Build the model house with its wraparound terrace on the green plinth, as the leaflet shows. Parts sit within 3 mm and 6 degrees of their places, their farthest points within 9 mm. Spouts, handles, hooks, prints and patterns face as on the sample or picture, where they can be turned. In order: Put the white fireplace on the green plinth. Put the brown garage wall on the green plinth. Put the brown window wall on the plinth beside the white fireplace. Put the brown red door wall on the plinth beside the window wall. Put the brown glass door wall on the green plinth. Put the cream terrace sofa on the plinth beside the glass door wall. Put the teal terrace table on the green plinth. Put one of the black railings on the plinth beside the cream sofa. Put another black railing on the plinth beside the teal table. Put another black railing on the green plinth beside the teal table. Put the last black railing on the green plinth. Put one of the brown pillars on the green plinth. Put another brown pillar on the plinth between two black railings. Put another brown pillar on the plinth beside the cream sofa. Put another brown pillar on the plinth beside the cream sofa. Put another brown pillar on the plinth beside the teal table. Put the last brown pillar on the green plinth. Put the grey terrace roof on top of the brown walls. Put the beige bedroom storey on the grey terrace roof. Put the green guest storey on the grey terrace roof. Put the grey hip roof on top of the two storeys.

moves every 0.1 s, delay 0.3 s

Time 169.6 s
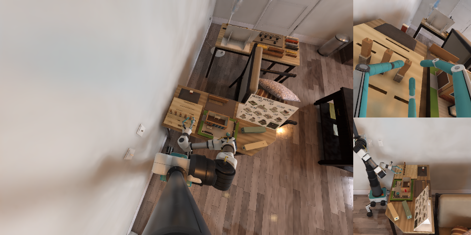C569 R533782353531537588594500466042t500472700i524514700m476514700e594725282

hold
hold
hold
hold
hold
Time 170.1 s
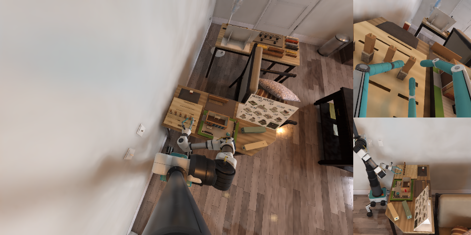C569 R532783353531537588594500467042t500472700i524514700m476514700e593726282

R499500500
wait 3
R502502506
R504505513
R507507519
R507508521
R505506516
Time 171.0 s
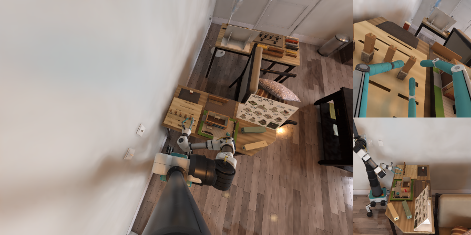C569 R532784354531537588594500467042t500472700i524514700m476514700e593726282

R502503509
R500501503499499500500
R499499500t500503500i497498500m503498500
Rt500509500i492495500m508496500
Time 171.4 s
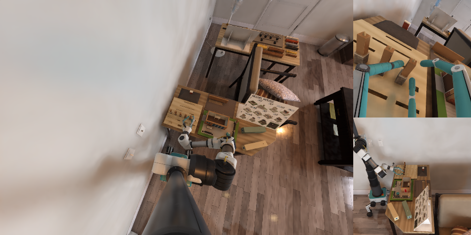C569 R535787360531537588594500467042t500472700i524514700m476514700e593725283

Rt500502499i497498499m503498499
Rt500508498i490494497m510494497
Rt500504500i496498500m504498500
Rt500502501i498499501
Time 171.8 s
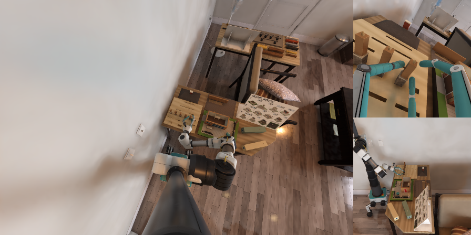C569 R535787360530538587594500467030t500479700i518511700m481511700e594724284

Rt500502499i498498499m502498499
Rt500508497i489493496m510493496
Rt500514495i483490493m517490493
Ri486490494m514491494
